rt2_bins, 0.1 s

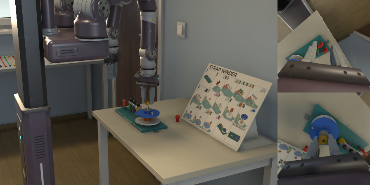R 366 -23 108, 0 0 -100, -71 71 0, 29. L 300 259 169, 0 -1 -100, 70 71 -1, 41. Base. Camera -356 -1497 629, 40 87 -28, 91 -42 0

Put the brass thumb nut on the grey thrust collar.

0 128 128 127 128 129 128 255 128 128 128 128 128 128 145 128 128 128
